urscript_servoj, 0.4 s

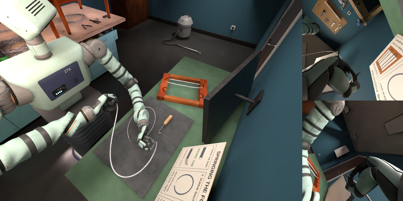R joints 98 59 -96 132 120 28 -65, 375 63 346, 38 71 -60, -14 68 72, 0, tips 15 31 92, 16 42 92, 5 38 53. L joints 32 24 -35 91 10 8 -49, 591 29 209, 98 -17 -2, 15 90 -42, 0, tips 16 -32 91, 16 -42 91, 6 -38 53. Torso joints 261. Base. Camera 725 -188 834, -37 54 -76, 82 57 1
servoj([1.7142, 1.0319, -1.6763, 2.3114, 2.0989, 0.4860, -1.1309]) # right
rq_move(255) # right
set_thumb([0.015, 0.031, 0.092]) # right
set_index([0.016, 0.042, 0.092]) # right
set_middle([0.005, 0.038, 0.053]) # right
servoj([0.5517, 0.4164, -0.6071, 1.5902, 0.1735, 0.1341, -0.8467]) # left
rq_move(255) # left
set_thumb([0.016, -0.032, 0.091]) # left
set_index([0.016, -0.042, 0.091]) # left
set_middle([0.006, -0.038, 0.053]) # left
set_torso([0.261])
set_base([0.000, 0.000, 0.0000])

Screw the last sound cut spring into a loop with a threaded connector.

servoj([1.7508, 1.0298, -1.7002, 2.3119, 2.1400, 0.4822, -1.1434]) # right
set_thumb([0.017, 0.048, 0.082]) # right
set_index([0.020, 0.026, 0.078]) # right
set_middle([0.005, 0.038, 0.052]) # right
servoj([0.5424, 0.3992, -0.5912, 1.5842, 0.1571, 0.1512, -0.8673]) # left
set_thumb([0.017, -0.046, 0.081]) # left
set_index([0.018, -0.031, 0.083]) # left
set_middle([0.006, -0.039, 0.051]) # left
set_base([0.000, 0.000, 0.0001])
